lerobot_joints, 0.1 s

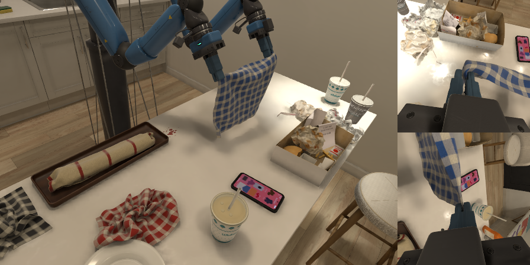R joints -21 27 111 -13 -102 -76, 625 -59 1207, 62 0 -79, 79 -1 62, 3. L joints 3 25 117 2 -103 -2, 629 235 1209, 62 -1 -78, 0 -100 1, 9. Torso joints 809. Base. Camera 1043 -650 1560, -49 61 -63, 73 67 9
{"right_j1.pos": -21.1, "right_j2.pos": 27.4, "right_j3.pos": 111.4, "right_j4.pos": -13.2, "right_j5.pos": -102.5, "right_j6.pos": -75.5, "right_grip.pos": 3, "left_j1.pos": 3.0, "left_j2.pos": 24.6, "left_j3.pos": 117.0, "left_j4.pos": 2.5, "left_j5.pos": -103.3, "left_j6.pos": -1.5, "left_grip.pos": 9, "t1.pos": 809.0, "forward.pos": 0.0, "left.pos": 0.0, "turn_left.pos": 0.0}

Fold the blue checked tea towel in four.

{"right_j1.pos": -21.3, "right_j2.pos": 27.0, "right_j3.pos": 112.3, "right_j4.pos": -13.4, "right_j5.pos": -102.9, "right_j6.pos": -75.6, "right_grip.pos": 4, "left_j1.pos": 3.1, "left_j2.pos": 24.2, "left_j3.pos": 117.8, "left_j4.pos": 2.5, "left_j5.pos": -103.7, "left_j6.pos": -1.6, "left_grip.pos": 8, "t1.pos": 809.0, "forward.pos": 0.0, "left.pos": 0.2, "turn_left.pos": 0.0}
